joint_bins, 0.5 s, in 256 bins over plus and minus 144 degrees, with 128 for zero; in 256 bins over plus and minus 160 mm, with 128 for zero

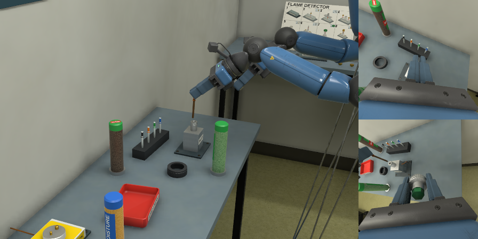R joints -11 -26 130 0 -59 -152, 424 -150 172, 69 14 -71, -16 -93 -33, 37. L joints -31 6 103 -20 -62 -155, 580 -11 195, 76 -11 -64, -14 -99 0, 5. Torso joints 819. Camera 691 1225 651, -5 -91 -40, -100 4 3

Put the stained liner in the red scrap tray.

128 128 128 128 128 128 4 132 129 131 130 125 131 0 127
